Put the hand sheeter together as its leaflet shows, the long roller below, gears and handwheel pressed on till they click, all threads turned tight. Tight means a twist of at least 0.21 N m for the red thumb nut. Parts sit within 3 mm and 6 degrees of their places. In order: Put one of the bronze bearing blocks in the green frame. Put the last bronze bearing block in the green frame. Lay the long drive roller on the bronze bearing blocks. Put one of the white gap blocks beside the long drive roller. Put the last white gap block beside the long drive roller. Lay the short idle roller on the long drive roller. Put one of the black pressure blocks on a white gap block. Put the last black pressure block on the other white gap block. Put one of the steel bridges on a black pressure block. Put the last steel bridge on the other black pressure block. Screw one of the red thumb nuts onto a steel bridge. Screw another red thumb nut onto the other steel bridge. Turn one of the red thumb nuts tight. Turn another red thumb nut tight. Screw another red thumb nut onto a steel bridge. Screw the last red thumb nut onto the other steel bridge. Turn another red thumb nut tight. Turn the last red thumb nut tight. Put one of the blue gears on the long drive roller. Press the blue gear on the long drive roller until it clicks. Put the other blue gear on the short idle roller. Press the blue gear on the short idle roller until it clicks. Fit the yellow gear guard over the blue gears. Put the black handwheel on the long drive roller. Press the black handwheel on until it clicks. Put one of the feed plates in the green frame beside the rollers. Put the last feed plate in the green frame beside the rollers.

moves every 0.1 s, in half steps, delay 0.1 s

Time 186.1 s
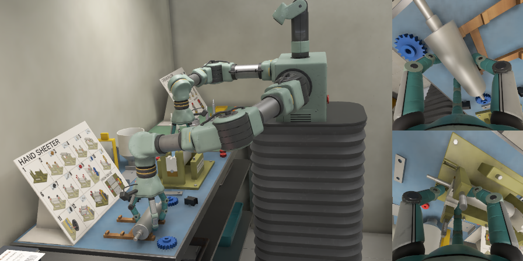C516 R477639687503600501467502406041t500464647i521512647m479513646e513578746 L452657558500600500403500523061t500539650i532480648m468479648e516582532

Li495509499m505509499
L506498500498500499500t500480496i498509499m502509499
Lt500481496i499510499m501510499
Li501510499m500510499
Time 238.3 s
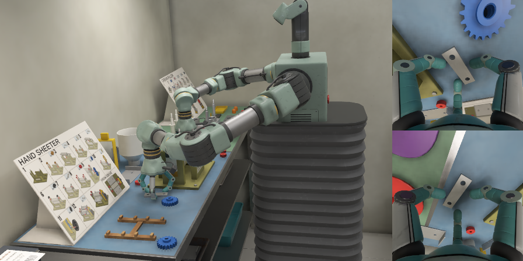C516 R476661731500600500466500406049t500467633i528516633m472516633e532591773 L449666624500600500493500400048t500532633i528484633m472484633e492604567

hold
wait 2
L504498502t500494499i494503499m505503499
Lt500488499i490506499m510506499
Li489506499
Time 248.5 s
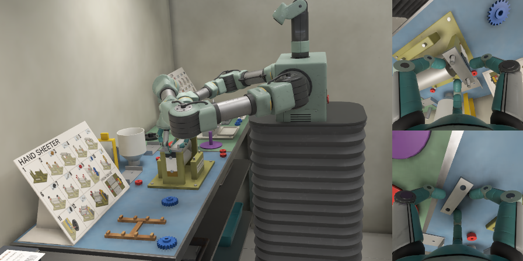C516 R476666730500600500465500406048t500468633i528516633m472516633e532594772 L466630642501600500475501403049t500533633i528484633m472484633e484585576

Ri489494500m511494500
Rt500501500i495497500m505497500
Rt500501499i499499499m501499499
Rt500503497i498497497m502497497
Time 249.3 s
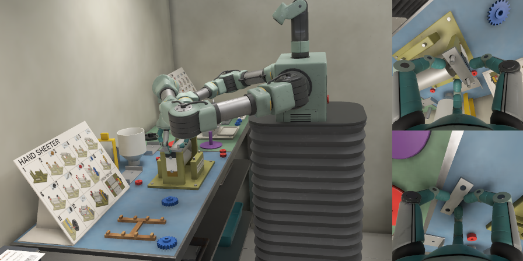C516 R476666730500600500465500406026t500476632i516512631m484512631e532594772 L466630642501600500475501403049t500533633i528484633m472484633e484585576

R503500499i498495498
R503502499m502495498
hold
hold
R502500501
hold
hold
Ri499494498m501494498
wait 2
R503474499 L504474495
R503444497 L508450486
R503406486499498502500 L518428462
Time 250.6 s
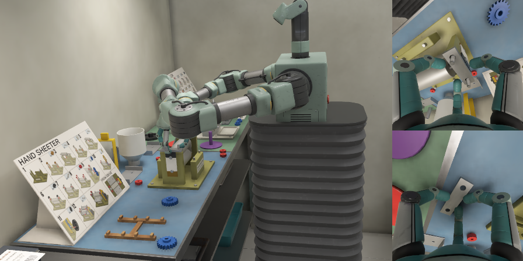C516 R476665730500600500465500406026t500476632i515511631m485511631e532594772 L466630642501600500475501403049t500533633i528484633m472484633e484584575

R505384472 L530420437
R504374452500496500500t500507497i500494499 L540420413
R506378433500494500500 L545426400
R505390413500492500500 L546434391
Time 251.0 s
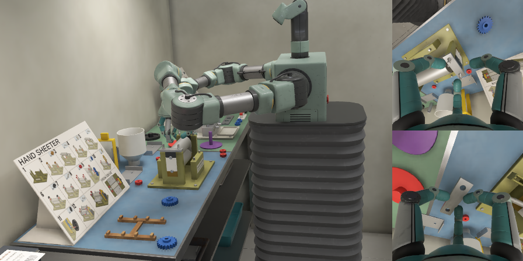C516 R476646726499600500467500406026t500476632i515511631m485511631e530583772 L470616632500600501475501403049t500533633i528484633m472484633e487576566

R506402401500492500500 L546438391
R506412390498494499500m500494498 L546440391498500499500
R505420386498494499500 L548442392
R505436386 L547448396
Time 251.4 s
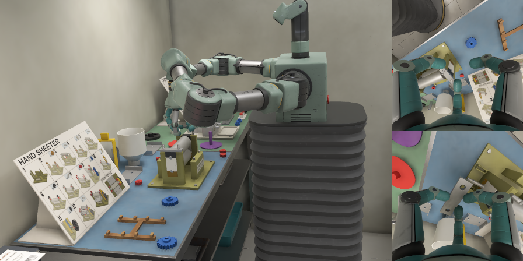C516 R477628708499600500471500404026t500475633i515511631m485511631e523571763 L478604612500600501475501403049t500533633i528484633m472484633e499568548

R507456393500496500500 L543458405
R508492423500496500500 L533480429
R504518458 L523500455
R503524488 L512506481497500501500
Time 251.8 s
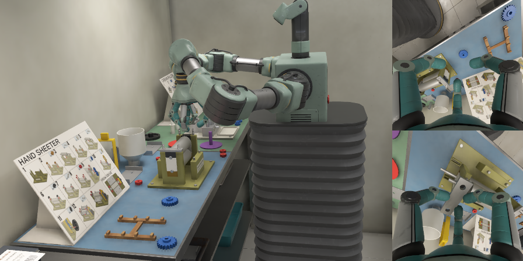C516 R478619689500600500474500403026t500475633i515511631m484511631e515566749 L485597594500600501475501403049t500533633i528484633m472484633e513565535

R502512501 L506502496
hold
Rt500507496m500494499 L504498502500500500500
L504498500
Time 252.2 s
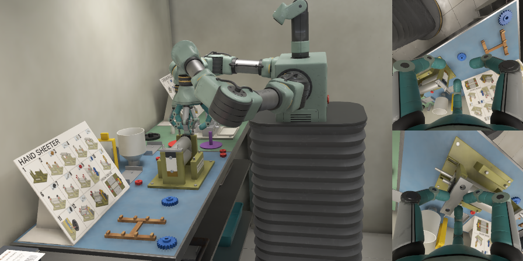C516 R478623687500600499474499403026t500475633i515511631m484511631e514569748 L487598591500600500475500403049t500533633i528484633m472484633e515565533

hold
hold
hold
hold
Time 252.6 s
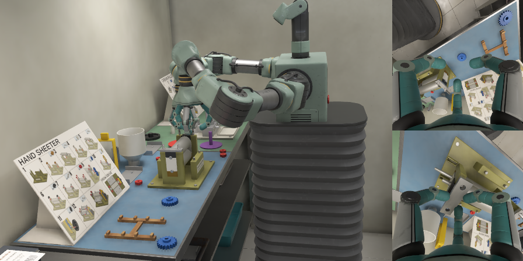C516 R478623687500600499474499403026t500475632i515511631m484511631e514569747 L487598591500600500475500403049t500533633i528484633m472484633e516566533

hold
hold
L505496504
hold
hold
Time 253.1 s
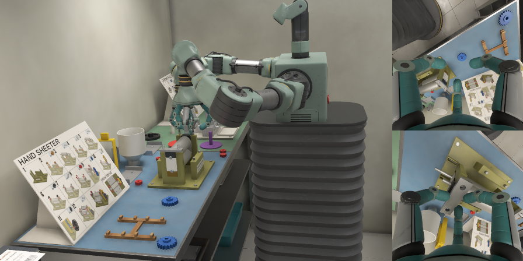C516 R478623687500600499474499403026t500475632i515511631m484511631e514569748 L487598591500600500475500403049t500533633i528484633m472484633e515566533

R503498503
hold
hold
hold
R501496503494500500500
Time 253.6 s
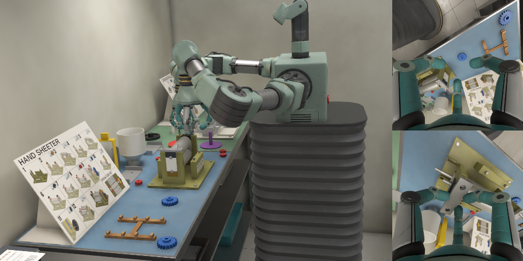C516 R478623687500600499474499403026t500475632i515511631m484511631e514569748 L487598591500600500475500403049t500533633i528484633m472484633e515565533

R501498503489502500500
R501502503
R502506501496500500500
R504510502
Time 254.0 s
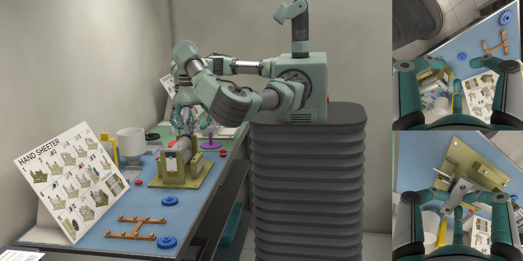C516 R478623687500600495474495404026t500475632i515511631m484511631e515571750 L487598591500600500475500403049t500533633i528484633m472484633e515566533

R504510502
R504510502
R501508503
R503510503
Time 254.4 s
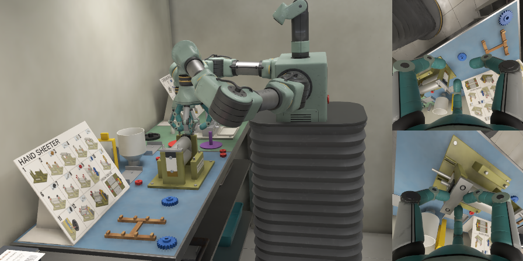C516 R478626687500600494474495404026t500475632i515511631m484511632e515573750 L487598591500600500475500403049t500533633i528484633m472484633e515566533

R503510503
R504510502
R504508502t500506498i496496497m504496497
R504508502
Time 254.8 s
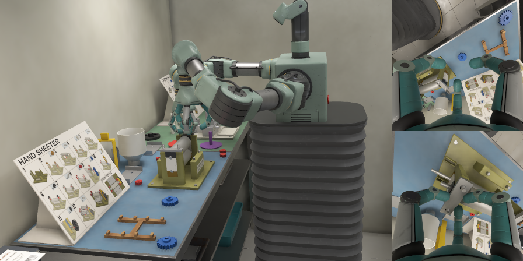C516 R477628687500600494474495404026t500475632i515511632m484511632e515574750 L487598591500600500475500403049t500533633i528484633m472484633e515566533

R504510502
R504510502
R504508502
R504496502
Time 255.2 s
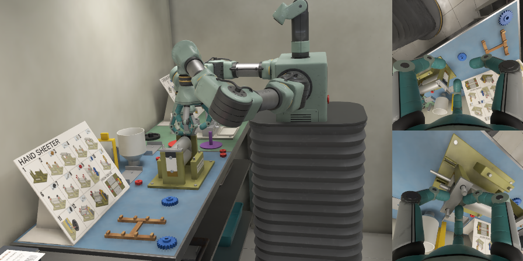C516 R478630687500600494474494404024t500476633i514511630m486511630e515576750 L487598591500600500475500403049t500533633i528484633m472484633e515565533

hold
R502496501
hold
hold
hold
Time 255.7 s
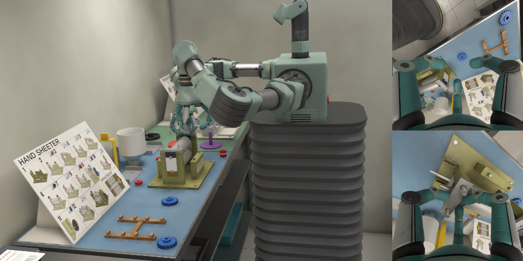C516 R478630687500600494474495404024t500476633i513511630m486511630e515576750 L487598591500600500475500403049t500533633i528484633m472484633e515566533

Rt500506497
Rt500503499i499498499m501498499
Rt500499500i501500500m499500500
Rt500498500i502501500m498501500
Rt500497500i503502500m497502500
Rt500496500i504502500m496502500
Rt500493500i510504501m490504501
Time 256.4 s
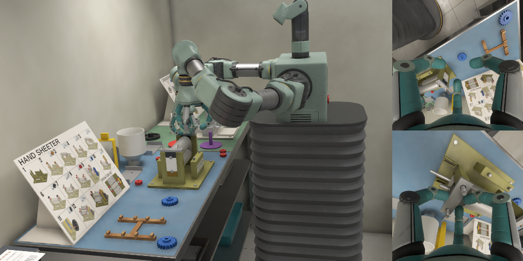C516 R478630687500600494474495404028t500473633i515512630m485512630e515575750 L487598591500600500475500403049t500533633i528484633m472484633e515566533

Rt500495500i511504502m490504502
Rm491503502
Ri505501502m495501502
Ri503500501m497500501
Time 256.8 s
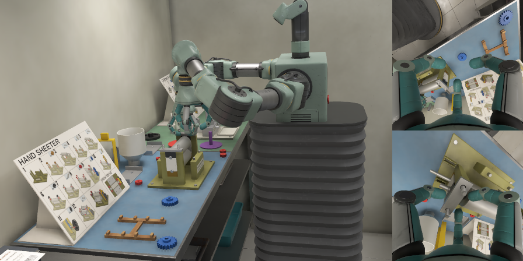C516 R478630687500600494474495404046t500467633i525516632m475516632e515575750 L487598591500600500475500403049t500533633i528484633m472484633e515566533

hold
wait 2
Lt500502503i503499503m497499503
Lt500513509i513493510m487493510
Lt500530515i528484515m472484515
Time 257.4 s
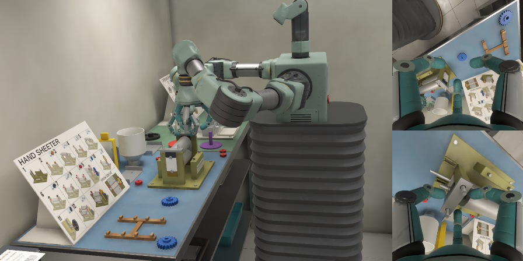C516 R478630687500600494474495404049t500467633i528516633m472516633e515575750 L487598591500600500475500403052t500534635i529483635m471483635e515566533

Lt500540510i537479510m463479510
Lt500535503i526485504m474485504
Li517490499m483490499
hold
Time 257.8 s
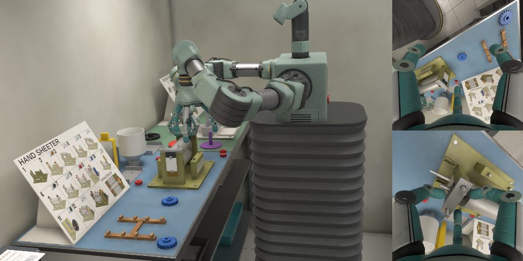C516 R478630687500600494474495404049t500467633i528516633m472516633e515575750 L487598591500600500475500403136t500577647i566462648m434462648e515566533

hold
Lt500501500
Lt500499501i499501500m501501500
R506484507 L495492511t500486501i491505500m508505500
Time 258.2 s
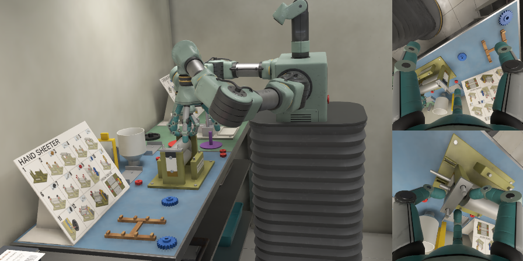C516 R478630687500600494474495404049t500467633i528516633m472516633e515575750 L487598591500600500475500403142t500582646i571459647m429459647e515566533

R509462510 L482482523t500487500i489506500m510506500
R523442529 L462486545500504500500t500490499i491505499m509505499
R541434553 L441500567500506500500t500495499i492505499m508505499
R558436580502500501500 L424516586500508500500t500495500i491505500m509505500
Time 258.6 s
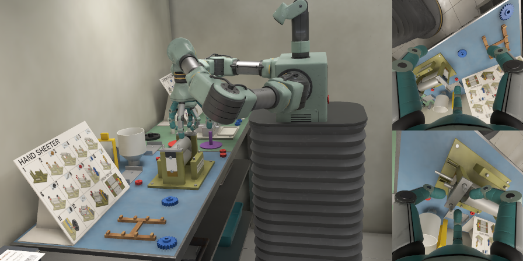C516 R480623690500600494474495404049t500467633i528516633m472516633e516572752 L482596596500600500473500404122t500568647i560465647m440465647e511564536

R569444595 L417526593499508502500t500495500i490506500m510506500
R575452602 L416530595499508502500t500494500i490506500m510506500
R577458603503500499500 L417534593499510502500t500493500i490506500m510506500
R578462601 L416534591501510503500t500493500i490506500m510506500
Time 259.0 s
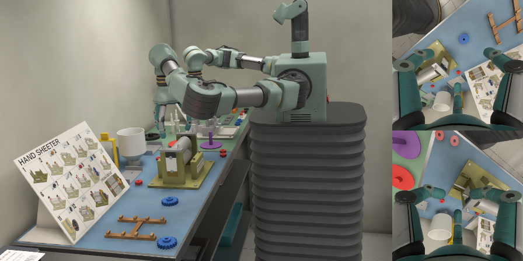C516 R492613707499600495474495404049t500467633i528516633m472516633e527565768 L466602613501600499468500405099t500561647i548472647m451472647e497564551

R578462601503500499500 L416534591501512503500t500492500i490506500m510506500
R577462603503500499500 L416534591501512503500t500492500i490506500m510506500
R577462603 L415536593502512501500t500492500i490506500m511506500
R577464603503500499500 L416542589502512501500t500492500i489506500m511506500
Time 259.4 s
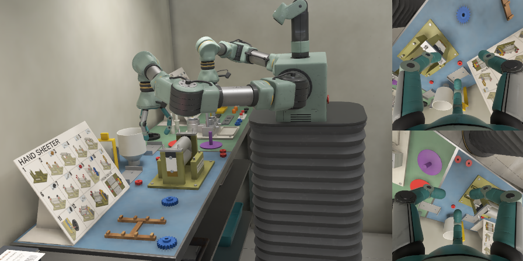C516 R506607727499600497474497404049t500467633i528516633m472516633e544561783 L450608630501600500461500408074t500551647i536479647m463479647e486566569

R577464603504500500500 L420554586501510503500t500489500i490506500m510506500
R577464603 L430570575501510503500t500488500i495503500m505503500
R578464601 L443590561501510503500t500488500i496502500m504502500
R575468597503500499500 L457608541501510503500t500494500
